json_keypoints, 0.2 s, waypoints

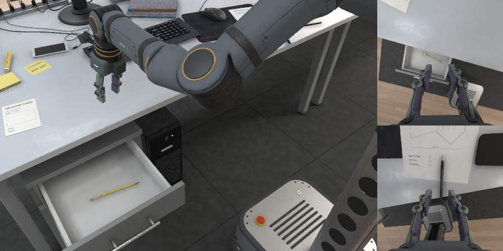R 528 -313 321, 19 13 -97, -28 -94 -18, 40. L 472 510 397, 22 7 -97, 29 -96 0, 40. Camera -239 753 974, 58 -42 -70, -59 -81 0
{"right": {"points": [505.2, -328.5, 437.7, 536.7, -284.8, 326.2, 520.0, -341.8, 315.5]}, "left": {"points": [445.8, 502.0, 513.9, 480.8, 481.2, 397.0, 463.4, 539.0, 397.1]}}

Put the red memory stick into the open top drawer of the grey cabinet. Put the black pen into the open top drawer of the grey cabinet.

{"right": {"points": [506.0, -328.2, 437.5, 536.6, -284.9, 325.7, 520.3, -342.0, 315.4]}, "left": {"points": [475.8, 460.5, 465.6, 515.9, 442.8, 349.9, 493.6, 498.8, 349.3]}}
